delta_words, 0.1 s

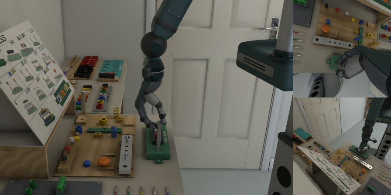R 47 449 916, 50 80 -33, -67 60 44, 22, tips 15 28 124, 24 65 125, 7 65 125. Base. Camera 558, 1 37 93, 100 -3 0

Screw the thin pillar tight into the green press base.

R near 1 ccw 29 open 1t500501500i500501500m500500500 B500500500
